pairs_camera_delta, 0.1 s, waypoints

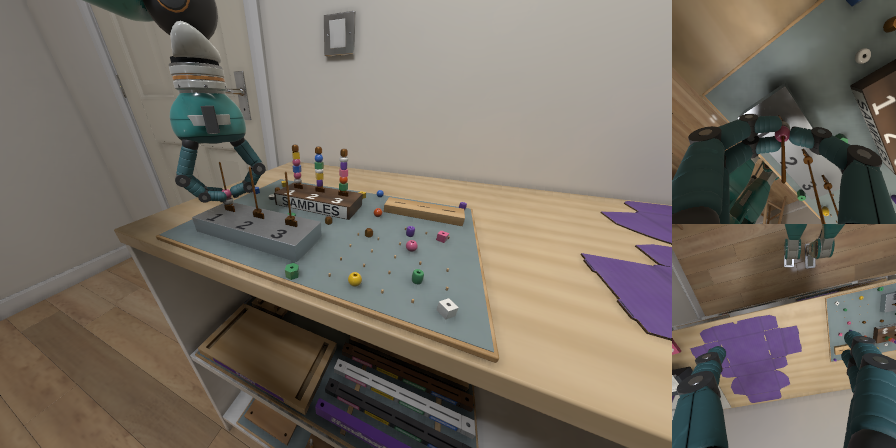R 292 -187 -63, 0 88 48, -83 -27 49, 126, tips 0 -75 146, 12 74 147, -12 74 147. L -173 -41 361, 0 88 47, 88 -23 43, 6, tips 0 13 129, 12 -10 131, -12 -10 130. Base. Head 34 29. Camera 193, 0 -88 -48

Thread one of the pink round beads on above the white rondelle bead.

R: position x=+0 y=+0 z=+0 rotation rx=+0.2 ry=+0.0 rz=-0.1 index index_x=+0 index_y=+0 index_z=+0 middle middle_x=+0 middle_y=+0 middle_z=+0 | L: position x=+0 y=+0 z=+0 grip=+8 thumb thumb_x=+0 thumb_y=+4 thumb_z=+0 index index_x=+0 index_y=-4 index_z=+0 middle middle_x=+0 middle_y=-4 middle_z=+0 | base forward=-1 left=+0 turn_left=+0.0 | head pan=-0.1 tilt=-0.7
